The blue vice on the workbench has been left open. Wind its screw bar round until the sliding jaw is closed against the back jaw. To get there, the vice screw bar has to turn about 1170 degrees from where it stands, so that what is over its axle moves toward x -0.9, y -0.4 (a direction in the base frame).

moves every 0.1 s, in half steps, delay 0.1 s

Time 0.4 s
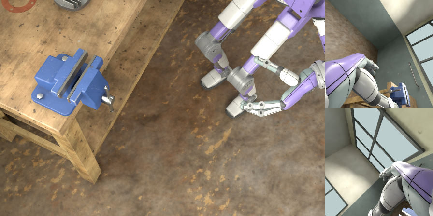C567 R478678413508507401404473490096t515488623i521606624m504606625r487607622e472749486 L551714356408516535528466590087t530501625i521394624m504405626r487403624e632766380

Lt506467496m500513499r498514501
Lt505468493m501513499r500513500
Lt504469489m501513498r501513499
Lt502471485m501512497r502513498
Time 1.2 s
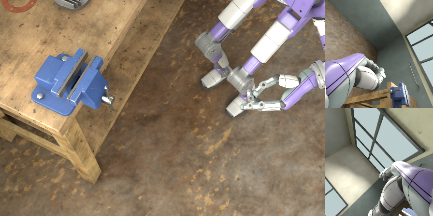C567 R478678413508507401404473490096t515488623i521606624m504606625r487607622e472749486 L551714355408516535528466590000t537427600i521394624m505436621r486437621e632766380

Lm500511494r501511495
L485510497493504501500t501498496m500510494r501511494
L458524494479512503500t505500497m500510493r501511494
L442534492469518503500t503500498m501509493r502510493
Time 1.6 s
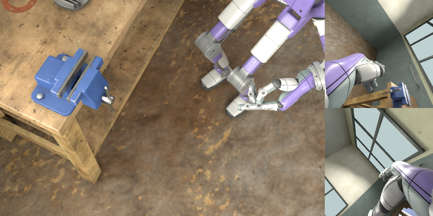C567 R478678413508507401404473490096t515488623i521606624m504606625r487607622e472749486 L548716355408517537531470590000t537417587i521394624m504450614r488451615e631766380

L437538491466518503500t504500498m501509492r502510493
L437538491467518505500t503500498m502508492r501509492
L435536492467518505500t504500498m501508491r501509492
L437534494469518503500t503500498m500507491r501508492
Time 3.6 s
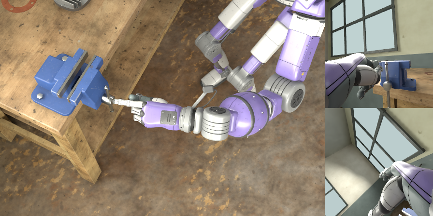C567 R478678413508507401404473490096t515488623i521606624m504606625r487607622e472749486 L479752358434561544575560528000t537417586i521394624m506468574r492475575e586771377

L456514517m500498497r500498497
L474508512m500498497r499498497
L490502504m500498497r499498497
Lm500498497r500498497
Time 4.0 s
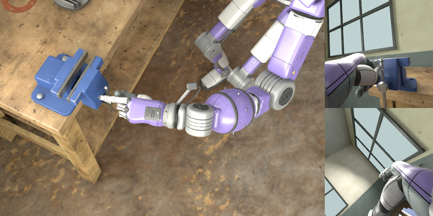C567 R478678413508507401404473490096t515488623i521606624m504606625r487607622e472749486 L471755361434562543575561527000t537417586i521394624m506466570r491473571e579770379

Lm500498497r500498497
Lm500497497r500498497
L501498510r500498497
L501498526m500497498r500498497
L504500536r500498497
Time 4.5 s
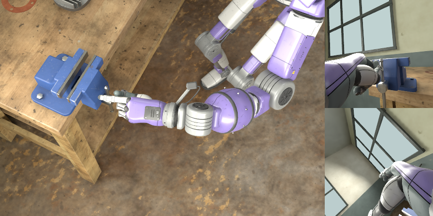C567 R478678413508507401404473490096t515488623i521606624m504606625r487607622e472749486 L471755362434562543575561527000t537417586i521394624m506462565r491470566e579771379

L511500538r499498497
L516506547r499498497
L520516554r499498498
L523534557500502500500r500497498
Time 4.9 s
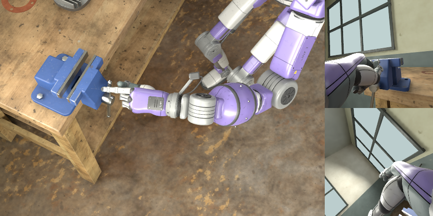C567 R478678413508507401404473490096t515488623i521606624m504606625r487607622e472749486 L473755369434561543574561528000t537417586i519392623m505460564r491467562e583774382

L521556555r500497498
L514580541r500497498
L504600520
L488604484r500499499
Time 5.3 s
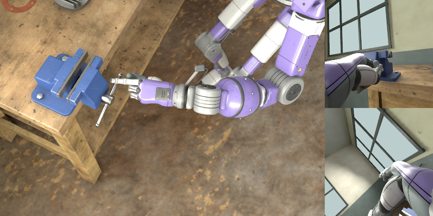C567 R478678413508507401404473490096t515488623i521606624m504606625r487607622e472749486 L477765379433561543574561528000t537417586i521387621m505460564r490463560e590781389

L474596448
L461568418
L451530400
L453480403
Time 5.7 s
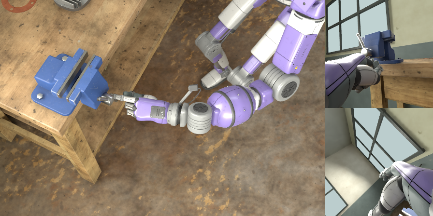C567 R478678413508507401404472490096t515488623i521606624m504606625r487607622e472749486 L473782371434561544574562527000t537417586i526392623m505460564r490462559e585781390

L459434416
L475402447
L494386484
L512392526
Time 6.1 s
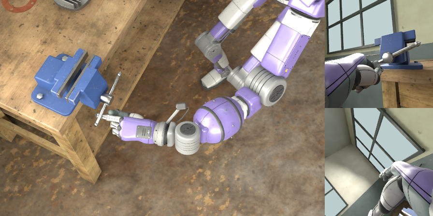C567 R478678413508507401404473490096t515488623i521606624m504606625r487607622e472749486 L465773356435562544575560526000t537417587i521403627m505460564r490462559e573770381

L528408566
L540448595
L543490608
L537536598
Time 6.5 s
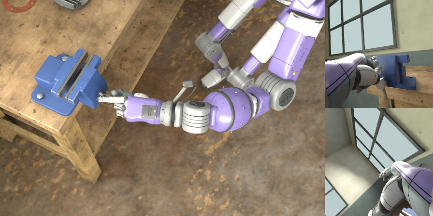C567 R478678412508507401404473490096t515488623i521606624m504606625r487607622e472749486 L470757365434562543575560529000t537417586i515396624m505460564r490462559e581772379

L528578579
L511604538
L493614498
L476602457
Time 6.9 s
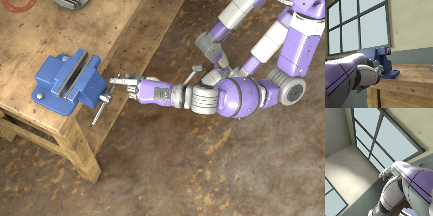C567 R478678413508507401404473490096t515488623i521606624m504606625r487607622e472749486 L476769380433561543574561528000t537417586i522387621m505460564r490462559e591780388

L462578422
L453534403
L452490401
L461442418
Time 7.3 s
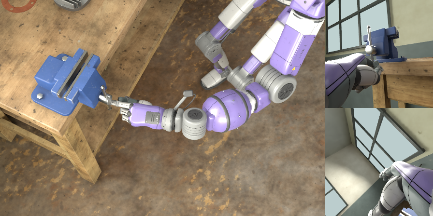C567 R478678413508507401404473490096t515488623i521606624m504606625r487607622e472749486 L469783367434561544574562526000t537417587i525395625m505460564r490462559e581778387

L473408441
L490390479
L509386519
L525406560
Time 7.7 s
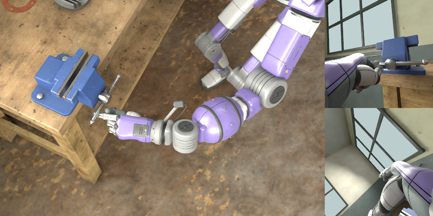C567 R478678413508507401404473490096t515488623i521606624m504606625r487607622e472749486 L463769356435562544575560527000t537417587i519404627m505460564r490462559e573768379

L540438592
L541486605
L539528604
L530572577
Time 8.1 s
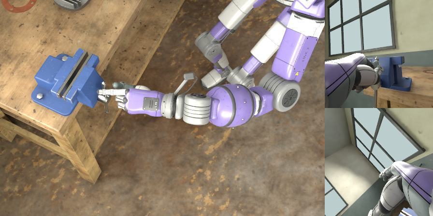C567 R478678413508507401404473490096t515488623i521606624m504606625r487607622e472749486 L471757370434562543574560529000t537417586i515392623m505460564r490462559e584772379

L516602547
L495612504
L479610463
L464580428
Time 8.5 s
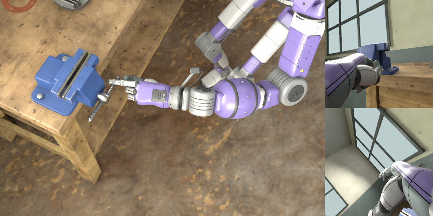C567 R478678413508507401404473490096t515488623i521606624m504606625r487607622e472749486 L474773380433560543574562528000t537417586i524387621m505460564r490462559e591780387

L454544405
L454502405
L461468418
L472448440
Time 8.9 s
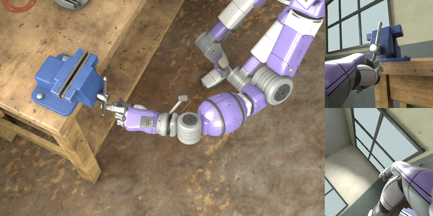C567 R478678413508507401404473490096t515488623i521606624m504606625r487607622e472749486 L466783364434561544574561526000t537417587i524397625m505460564r490462559e578775385

L483442462
L490456479
hold
hold
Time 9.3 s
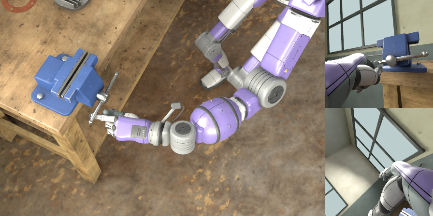C567 R478678413508507401404473490096t515488623i521606624m504606625r487607622e472749486 L462773355434561544575561527000t537417587i521398625m505460564r490462559e572767379

hold
L502498499
L500484497
L500468500
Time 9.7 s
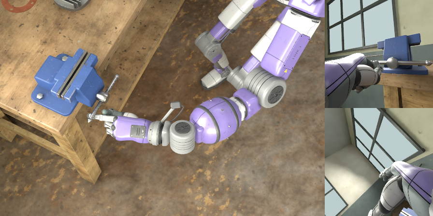C567 R478678413508507401404473490096t515488623i521606624m504606625r487607622e472749486 L461772355434561544575561527000t537417586i521395625m505460564r490462559e572767379

L502450509
L507440518
L514436535
L523442554
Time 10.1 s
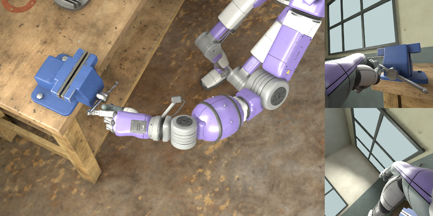C567 R478678413508507401404473490096t515488623i521606624m504606625r487607622e472749486 L462763356434562543575560528000t537417586i519399626m505460564r490462559e574766377

L532462573
L535484583
L532510583e549528513
L529532573
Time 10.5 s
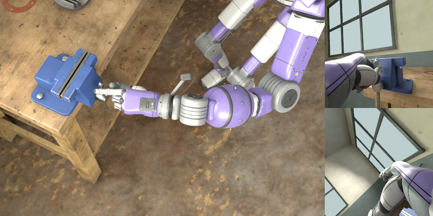C567 R478678413508507401404473490096t515488623i521606624m504606625r487607622e472749486 L468755369434561543574560529000t537417586i517393624m505460564r490462559e583769376

L520546554
L514550538
L510548523
L506544513
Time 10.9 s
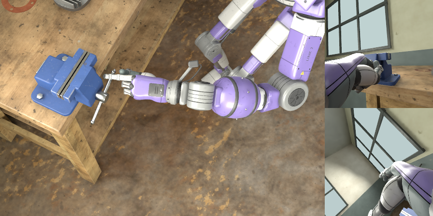C567 R478678413508507401404473490096t515488623i521606624m504606625r487607622e472749487 L473762381434561543574561528000t537417586i520390623m505460564r490462559e590775381

L504536507
L501528504
hold
L500514500
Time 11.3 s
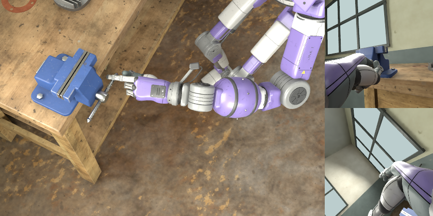C567 R478678413508507401404473490096t515488623i521606624m504606625r487607622e472749486 L474768383433561543574561528000t537417586i522389622m505460564r490462559e592777383

hold
hold
L524488488
L552466474
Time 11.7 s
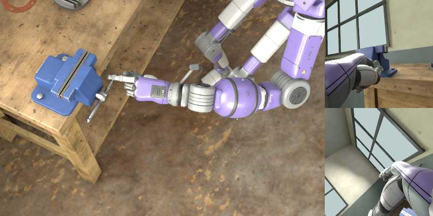C567 R478678413508507401404473490096t515488623i521606624m504606625r487607622e472749486 L474768383433560543574562527000t537417586i523388621m505460564r490462559e592777383

L578462462
L585470461
L559482473
hold
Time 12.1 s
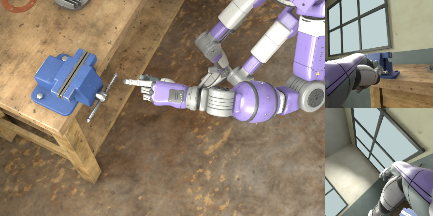C567 R478678413508507401404473490096t515488623i521606624m504606625r487607622e472749487 L488762376434561543575561528000t537417586i521394624m505460564r490462559e605773378

hold
hold
L538488483t500516517i500515503m500502516r500503516
L570480468t485559537i500521501m499476553r498482552
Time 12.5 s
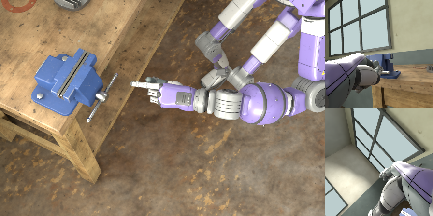C567 R478678413508507401404473490096t515488623i521606624m504606625r487607622e472749486 L491761374434561544575561527000t537417586i521394624m505460564r490462559e607773378

L554486477t481570535i500512500m499455556r497448560
Lt483560521i500496499m499445540r497441542
Lt488544504i500485500m499455512r499451513
Lt494530498i500485498m500473502r500475501
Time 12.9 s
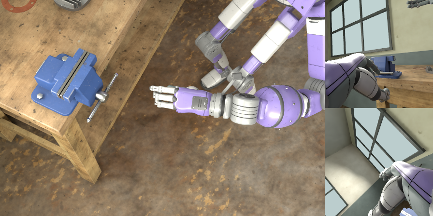C567 R478678413508507401404473490096t515488623i521606624m504606625r487607622e472749487 L501758370434561543575561527052t521482625i521409626m504422623r487421621e616770377

Li500491498m500485499
Li500496499m500493500r500492499
hold
hold
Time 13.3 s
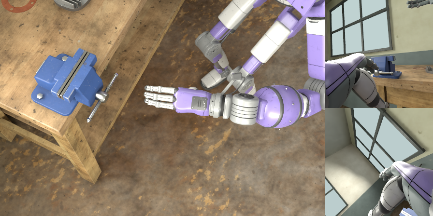C567 R478678413508507401404473490096t515488623i521606624m504606625r487607622e472749487 L500758370434561544575561527097t516511623i521394624m504394625r487396622e615770377

Lt500501500
hold
hold
hold
